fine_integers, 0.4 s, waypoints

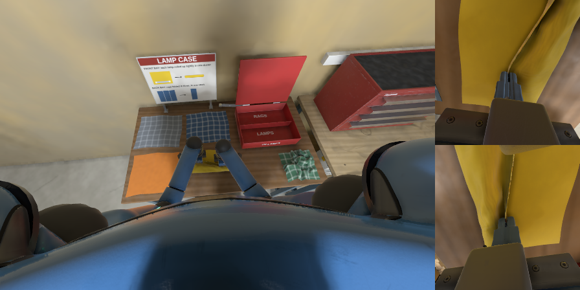R 391 -63 24, 0 0 -100, 100 0 0, 2. L 420 70 26, 0 0 -100, -100 0 0, 2. Base. Head -6 63. Camera 93 -6 859, 45 -5 -89, -10 -99 0
39136,-6300,2447,-22196,-22169,-4,172,42040,7005,2551,22192,-22175,9,166,0,0,0,-1016,10978

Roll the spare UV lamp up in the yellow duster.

38982,-6364,2120,-22199,-22173,-4,0,41903,6978,2198,22204,-22190,16,0,7,-4,2,-1023,10976
